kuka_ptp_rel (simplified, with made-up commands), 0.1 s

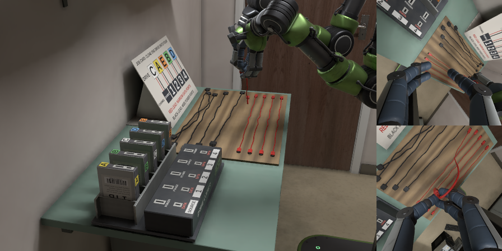R joints -35 17 108 -3 -96 162, 495 26 266, 0 -28 -96, -67 -71 21, 0, tips 0 -8 144, 12 7 146, -12 -3 144. L joints 22 -1 133 60 -98 129, 467 224 323, 27 -27 -92, 52 -77 38, 31, tips 0 25 145, 12 -23 146, -12 -24 146. Torso joints 785. Base. Camera 303 1390 690, 25 -87 -43, -96 -27 -2

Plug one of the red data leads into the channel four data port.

R: PTP_REL {A1 -0.20, A2 0.14, A3 -0.22, A4 -0.16, A5 0.02, A6 0.12}
L: PTP_REL {A1 0.32, A2 0.05, A3 -0.16, A4 0.25, A5 -0.12, A6 -0.16}
L: GRIP(32.1)
SET_base({forward -0.1, left 5.5, turn_left 0.01})
